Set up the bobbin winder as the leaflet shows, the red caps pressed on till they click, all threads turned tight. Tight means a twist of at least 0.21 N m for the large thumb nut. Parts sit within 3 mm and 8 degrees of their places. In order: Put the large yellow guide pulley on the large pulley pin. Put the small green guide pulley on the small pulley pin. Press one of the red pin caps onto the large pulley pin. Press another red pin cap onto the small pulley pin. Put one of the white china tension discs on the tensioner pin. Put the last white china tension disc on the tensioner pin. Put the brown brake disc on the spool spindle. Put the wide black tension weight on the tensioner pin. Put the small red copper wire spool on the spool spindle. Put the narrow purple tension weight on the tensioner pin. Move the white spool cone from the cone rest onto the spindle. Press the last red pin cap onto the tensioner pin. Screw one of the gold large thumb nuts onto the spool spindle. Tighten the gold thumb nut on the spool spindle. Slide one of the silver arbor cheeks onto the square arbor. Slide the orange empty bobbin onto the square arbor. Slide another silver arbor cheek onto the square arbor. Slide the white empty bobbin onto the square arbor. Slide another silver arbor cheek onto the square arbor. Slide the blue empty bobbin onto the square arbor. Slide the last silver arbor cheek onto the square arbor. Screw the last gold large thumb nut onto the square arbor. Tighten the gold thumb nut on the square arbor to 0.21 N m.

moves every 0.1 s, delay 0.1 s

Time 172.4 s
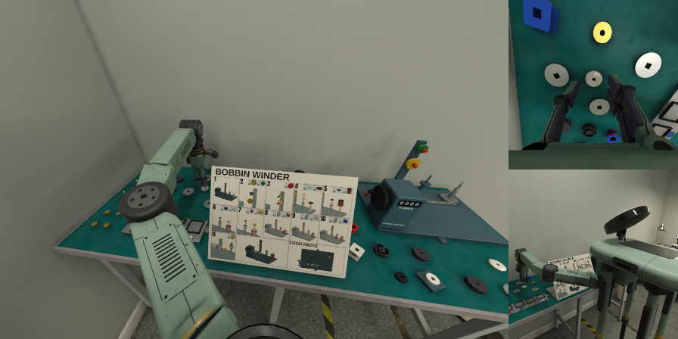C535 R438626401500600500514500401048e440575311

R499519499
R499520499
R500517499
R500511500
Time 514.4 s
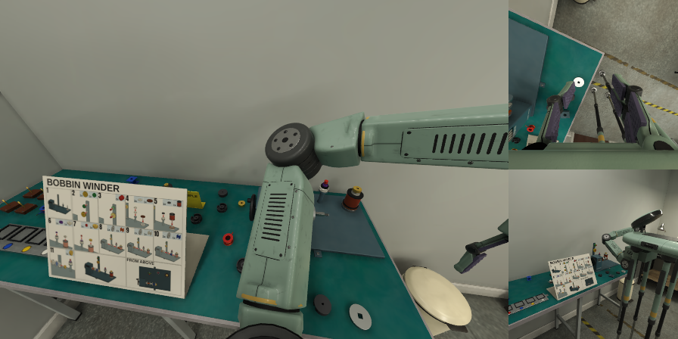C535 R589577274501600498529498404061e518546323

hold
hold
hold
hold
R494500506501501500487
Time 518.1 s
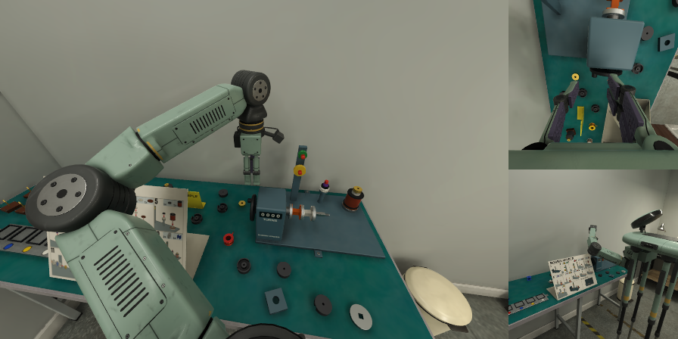C535 R496582354502600502494502400048e432551295

B501518500
B501521500
B501525500
B501528500
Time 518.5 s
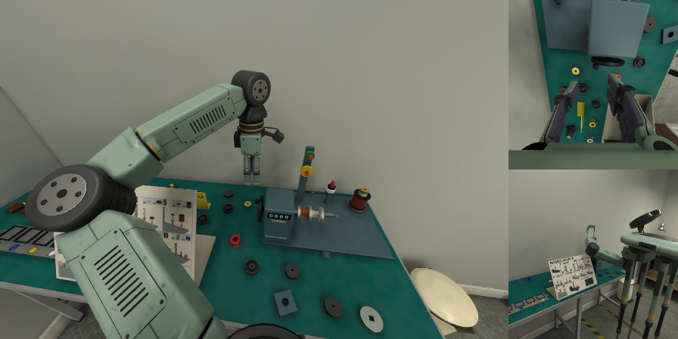C535 R496582354502600502494502400048e431551295

B501531500
B501534500
B501537500
B501540500
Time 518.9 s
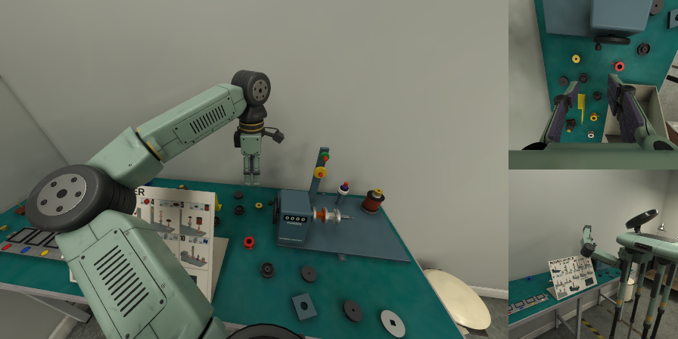C535 R496582354502600502494502400048e430551295

B501541500
B501544500
B501544500
B501546500
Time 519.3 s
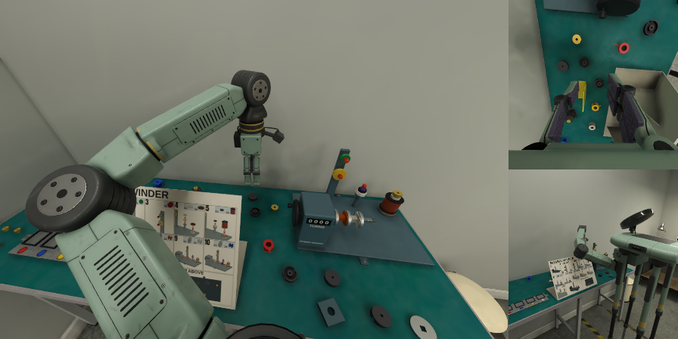C535 R496582354502600502494502400048e433551295

B501546500
B501547500
B501548500
B502547500
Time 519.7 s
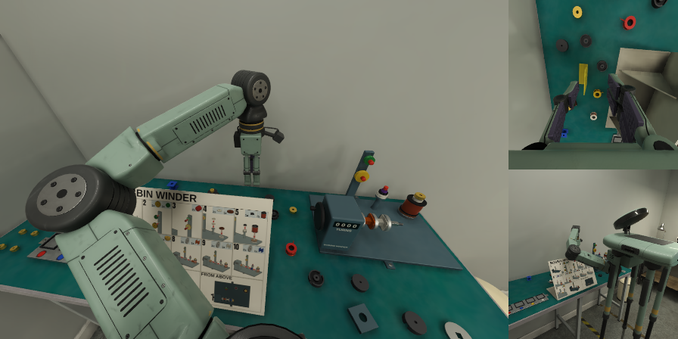C535 R496582354502600502494502400048e430551295

B502547500
B501545500
B501543500
B501540500
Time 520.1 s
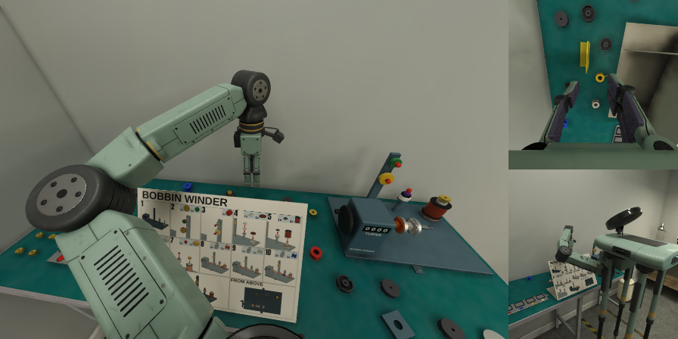C535 R496582353502600502494502400048e431551295

B501540500
B501537500
B501534500
B501531500
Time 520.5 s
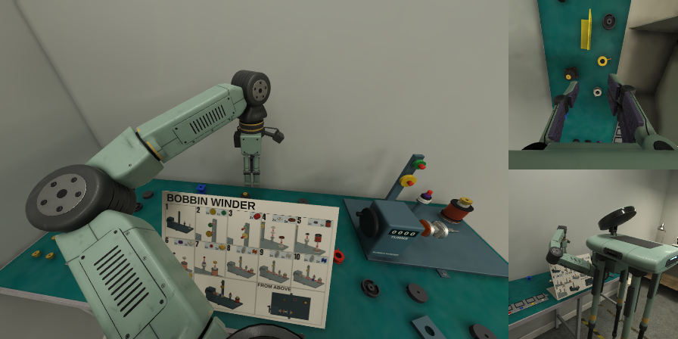C535 R496582354502600502494502400048e433551295

B501528500
B501526500
B500522500
B500518500
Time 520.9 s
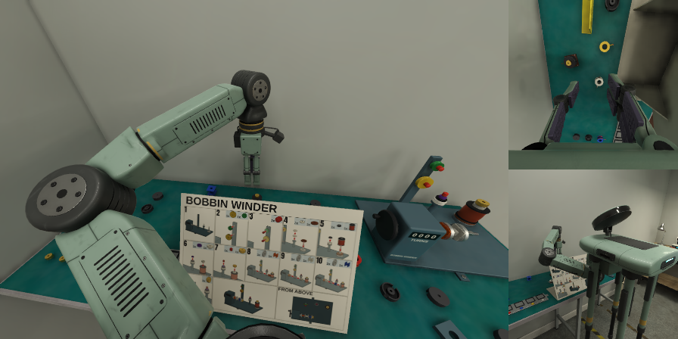C535 R496582354502600502494502400048e431551295

B500513500
B501509500
B500505500
hold
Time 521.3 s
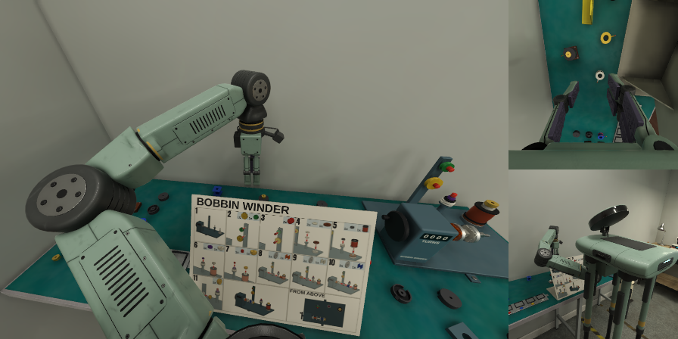C535 R496582354502600502494502400048e432551295

hold
hold
hold
hold
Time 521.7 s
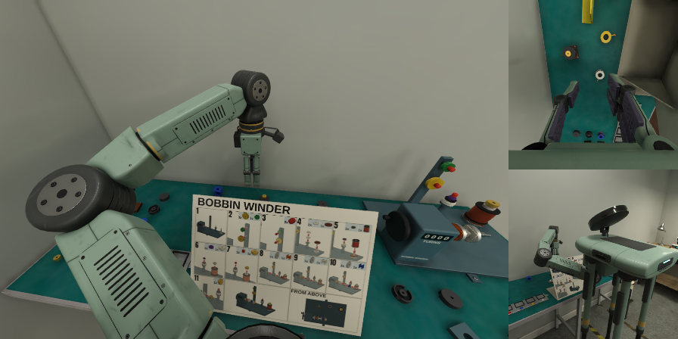C535 R496582354502600502494502400048e432551295

R495504505
R489510511500501500500
R480518519
R474523525500502500500e496507499
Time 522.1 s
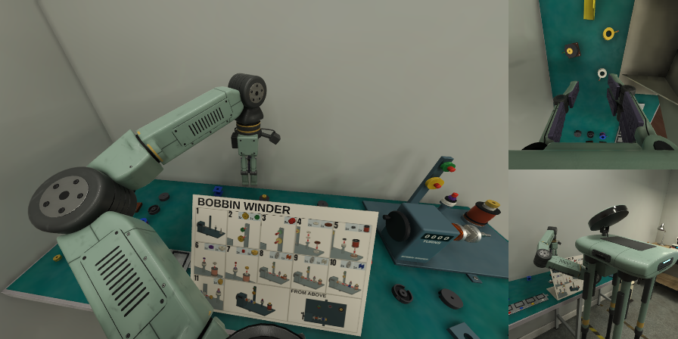C535 R492586358502600502493502400048e431554295

R469527529500502500500e497502497
R467527531501502501500
R467528532501502501500
R468528532501503500500
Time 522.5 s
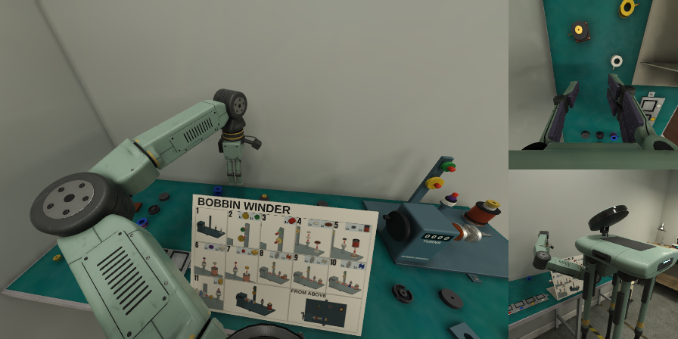C535 R480595369501600501491501400048e430555295

R468528532500503500500
R466529532501502501500
R467529532501502501500
R468528531501502501500
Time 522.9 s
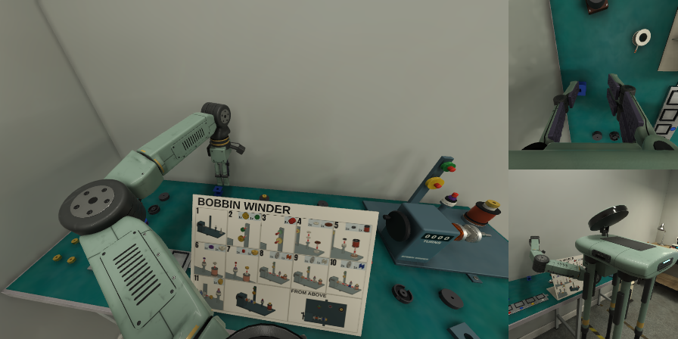C535 R465608383501600501487501401048e432564300

R472530528501502501500
R478531523501502501500
R487527514
R494520507
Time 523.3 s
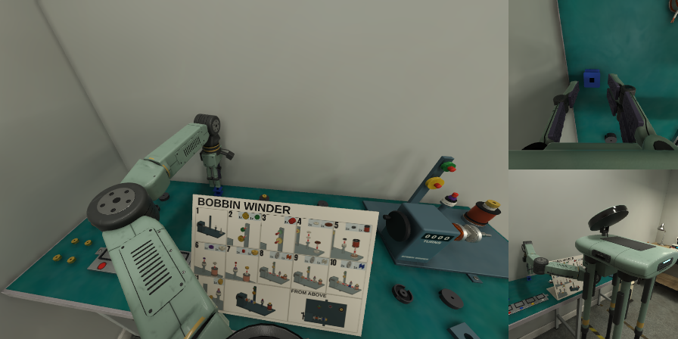C535 R455621392501600501484501401048e434571305

R499511502
hold
hold
hold
